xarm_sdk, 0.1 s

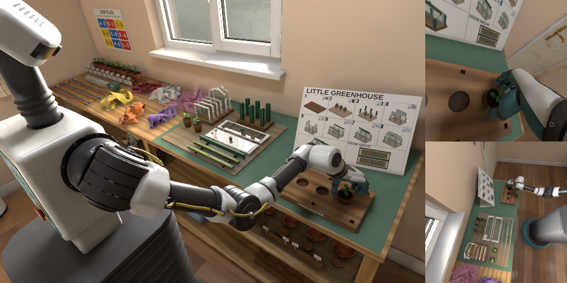R 620 -448 826, -1 -5 -100, 85 -53 1, 62, tips 15 8 125, 21 86 126, 4 85 126, -12 86 122, -28 88 109. Base. Camera -115 -582 1555, 58 58 -58, 63 -76 -13
arm.set_servo_cartesian([619.6, -448.3, 826.2, 179.1, 2.9, 58.2])
arm.set_gripper_position(553)
arm.move_thumb(14.8, 8.0, 124.6)
arm.move_index(21.2, 85.5, 125.5)
arm.move_middle(3.7, 85.2, 125.7)
arm.move_ring(-12.4, 85.7, 121.8)
arm.move_little(-27.9, 87.5, 109.2)
base.move(0.0, 0.0, 0.0)

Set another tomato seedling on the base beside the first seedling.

arm.set_servo_cartesian([621.7, -440.9, 865.1, 179.2, 2.9, 59.7])
arm.set_gripper_position(588)
arm.move_thumb(14.8, 5.9, 124.6)
arm.move_index(21.2, 87.5, 125.5)
arm.move_middle(3.7, 87.3, 125.7)
arm.move_ring(-12.4, 87.6, 121.8)
arm.move_little(-27.9, 89.5, 109.1)
base.move(-0.2, -0.2, 0.0)
